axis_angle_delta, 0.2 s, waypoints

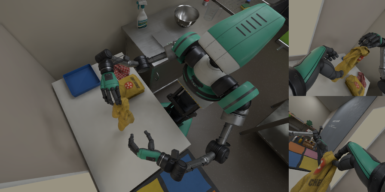R 557 -83 1318, 19 64 -75, 21 72 66, 0, tips 17 36 124, 21 51 126, 8 49 126, -13 47 122, -28 49 110. L 547 83 1236, -22 -90 -38, -96 27 -8, 52, tips 15 -14 124, 21 -80 125, 4 -80 125, -13 -81 122, -28 -83 109. Base. Camera 621 179 1916, -27 -34 -90, -84 54 5

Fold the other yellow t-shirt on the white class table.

right position: 0.0 0.0 0.0; gripper: 0.1; thumb: 0.3 3.3 -1.5; index: -0.2 -2.1 -1.0; middle: -0.3 -1.1 -0.6; ring: 0.0 0.0 0.0; little: 0.0 0.0 0.0
left position: 0.0 -0.2 0.0; gripper: 4.9; thumb: 0.0 -0.2 0.0; index: 0.0 0.2 0.0; middle: 0.0 0.2 0.0; ring: 0.0 0.3 0.0; little: 0.0 0.2 0.0
base: 0.0 0.0 0.0
